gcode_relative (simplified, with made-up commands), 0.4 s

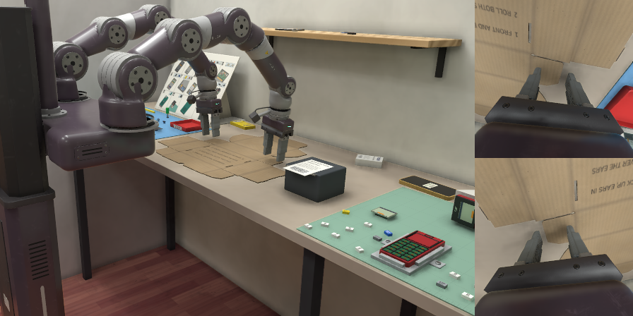R 580 -142 881, 3 12 -99, 0 99 12, 50. L 576 184 883, 2 -11 -99, -2 99 -11, 50. Base. Camera -415 -1129 1306, 62 72 -30, 76 -64 2

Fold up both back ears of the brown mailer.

T1 G91 G1 X-0.2 Y-0.4 Z0.2
T2 G91 G1 X0.6 Y-0.8 Z-0.9
